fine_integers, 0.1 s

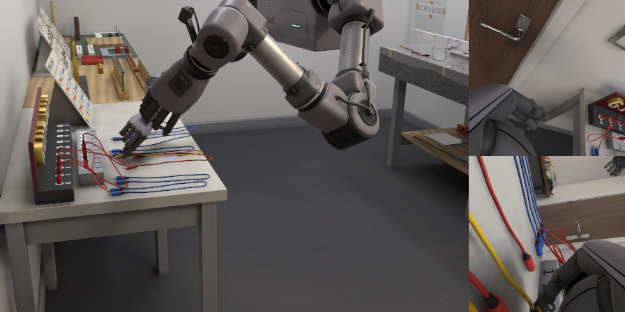R 408 -402 30, 74 -1 -68, 25 94 25, 0, tips 13 34 124, 21 56 126, 5 43 72, -11 40 64, -27 38 58. L 498 250 369, -33 -83 -46, -84 3 55, 96, tips 15 12 123, 26 -105 124, 5 -106 125, -16 -106 122, -40 -102 103. Base. Camera 905 1316 648, -43 -84 -34, -89 46 0
40813,-40186,3011,4216,22835,1729,24,1308,3426,12441,2115,5554,12598,500,4345,7249,-1133,3994,6445,-2706,3753,5792,49765,25001,36874,16544,-12326,3290,9600,1505,1200,12308,2592,-10545,12443,500,-10622,12529,-1612,-10635,12168,-3973,-10205,10317,0,0,0

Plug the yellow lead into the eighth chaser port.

40820,-40145,3580,4212,22837,1729,0,1508,4126,12241,2115,5054,12398,500,4345,6949,-1132,3994,6145,-2702,3750,5622,49756,25001,36841,16544,-12327,3290,9600,1500,1195,12310,2592,-10541,12444,500,-10617,12530,-1612,-10634,12168,-3972,-10201,10319,-7,-17,-2
